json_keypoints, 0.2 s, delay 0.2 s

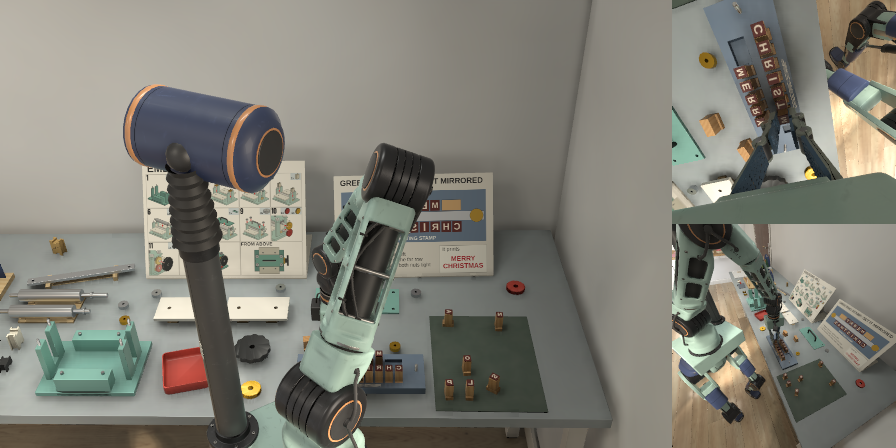R 211 294 869, 0 1 -100, -52 -85 0, 17. Base. Camera -286 -713 2015, 37 73 -58, 88 -47 -4
{"arm": {"points": [210.8, 293.7, 988.5, 220.2, 310.1, 868.6, 201.1, 278.7, 868.4]}, "base": [0.0, 0.0, 0.000]}

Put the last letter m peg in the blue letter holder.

{"arm": {"points": [210.5, 292.1, 978.1, 218.0, 305.3, 858.2, 202.9, 280.5, 858.1]}, "base": [-0.2, 0.1, 0.000]}
